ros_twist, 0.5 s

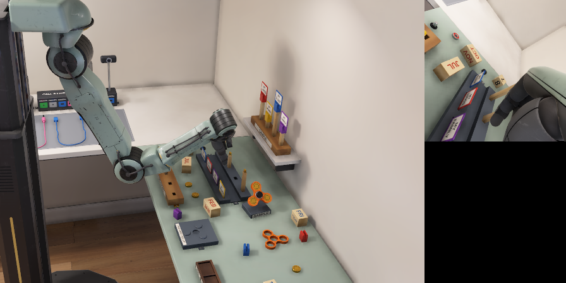R 574 77 921, 28 10 -95, -9 99 7, 15, tips 20 32 148, 21 80 150, 8 53 90, -13 48 79. Base. Camera 259 -1563 1945, 14 85 -50, 99 -13 6

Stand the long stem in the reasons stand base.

twist: {linear: {x: 0.113, y: -0.080, z: -0.010}, angular: {x: 0.00, y: -0.01, z: -0.01}}
gripper: {position: 0.015}
thumb: {thumb_x: 0.000, thumb_y: 0.000, thumb_z: 0.000}
index: {index_x: 0.000, index_y: 0.000, index_z: 0.000}
middle: {middle_x: 0.000, middle_y: 0.000, middle_z: 0.000}
ring: {ring_x: 0.000, ring_y: 0.000, ring_z: 0.000}
cmd_vel: {linear: {x: 0.000, y: 0.000}, angular: {z: 0.000}}
